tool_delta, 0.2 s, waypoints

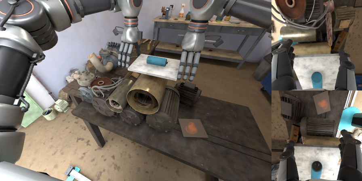R 215 235 417, 0 100 -1, -25 -1 -97, 126, tips 0 -76 145, 23 74 147, 0 74 147, -23 74 146. L -21 235 515, -1 100 -1, 51 1 86, 126, tips 0 75 145, 23 -74 147, 0 -74 147, -23 -74 147. Base. Camera 594, 0 66 75, 100 0 0

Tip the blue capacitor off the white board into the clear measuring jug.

R495501499500499498500t500496497i500500500m500500500r500500500 L494500499500499501500t500501499r500500500 B523628501
